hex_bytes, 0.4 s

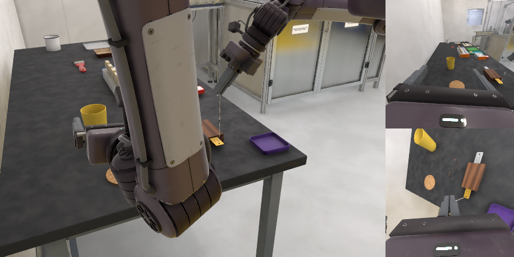R 66 318 822, -57 82 -5, 62 47 63, 2. L -149 268 537, -40 11 91, 92 12 38, 110. Camera 1344, -1 47 88, 100 2 0

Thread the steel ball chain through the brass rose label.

80981281C800800800F20800800800800800800000
